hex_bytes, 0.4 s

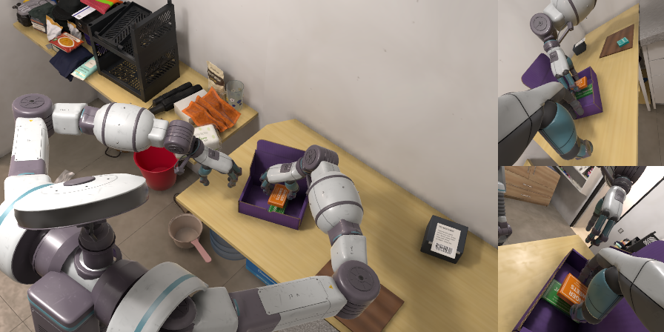R 147 1504 1119, 3 99 11, -95 0 32, 50, tips 21 21 154, 30 92 154, 6 92 155. L -59 1466 1132, 0 99 10, -100 0 -2, 60, tips 22 -17 153, 30 -98 154, 6 -98 154. Base. Camera 2486, 2 77 63, 100 -3 0

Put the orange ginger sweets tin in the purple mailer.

8327FD9AB8077F37FDB3A8008008008008008008008008008008008008008008007E8800800800800800800800800800800800800
